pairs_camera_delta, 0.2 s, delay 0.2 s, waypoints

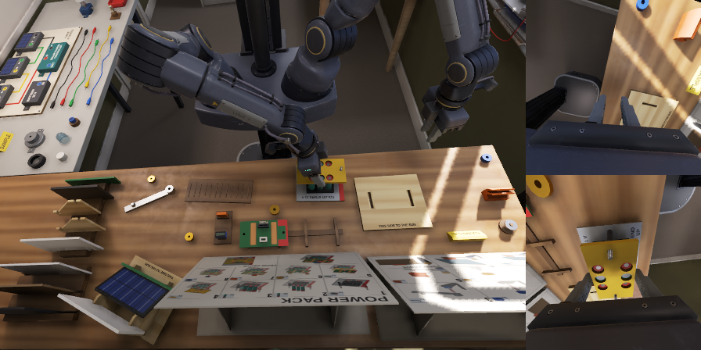R 161 -14 827, 44 44 78, 3 -88 48, 75. L 447 -114 787, 11 49 87, 17 85 -50, 27. Base. Camera 1659, -11 -49 -87

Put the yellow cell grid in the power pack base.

R: position x=+0 y=+3 z=+5 rotation rx=+0.0 ry=+0.1 rz=+0.0 grip=-10 | L: position x=+1 y=+1 z=+1
